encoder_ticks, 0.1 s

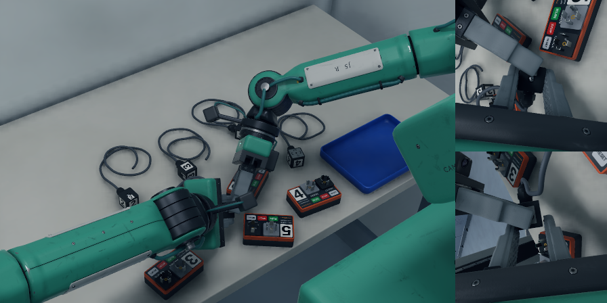R joints 86 38 -109 91 -38 60 -23, 533 -77 67, -41 66 -64, 60 -34 -73, 30. L joints 80 31 -104 114 -136 32 -25, 533 -57 68, 32 -69 -65, -64 35 -68, 27. Torso joints 555. Camera -92 432 959, 57 -45 -69, -59 -81 3
3027,2481,812,3084,1612,2726,1791,30,2960,2405,863,3343,503,2412,1762,27,555

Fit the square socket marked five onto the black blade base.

3027,2481,812,3085,1612,2726,1792,38,2959,2406,864,3344,500,2414,1764,0,555
